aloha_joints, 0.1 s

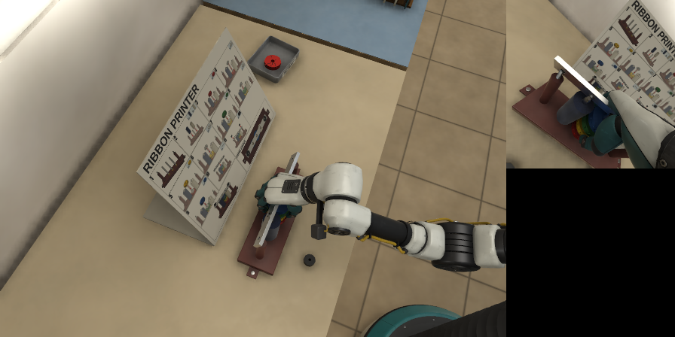R joints 39 11 85 1 -82 12, 619 -338 59, 2 -3 -100, 96 -26 3, 42, tips 14 18 124, 20 76 126, 3 75 125, -12 69 121, -27 71 109. Torso joints 300. Base. Camera 705 56 977, -2 -48 -88, -100 -3 5
[0.676, 0.194, 1.487, 0.009, -1.440, 0.201, 0.44, 0.014, 0.018, 0.124, 0.020, 0.076, 0.126, 0.003, 0.075, 0.125, -0.012, 0.069, 0.121, -0.027, 0.071, 0.109, 0.300, 0.000, 0.000, 0.000]

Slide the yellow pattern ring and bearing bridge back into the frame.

[0.657, 0.189, 1.513, -0.010, -1.415, 0.202, 0.28, 0.016, 0.046, 0.116, 0.020, 0.059, 0.122, 0.005, 0.065, 0.123, -0.013, 0.069, 0.122, -0.027, 0.071, 0.109, 0.299, 0.000, 0.000, 0.000]
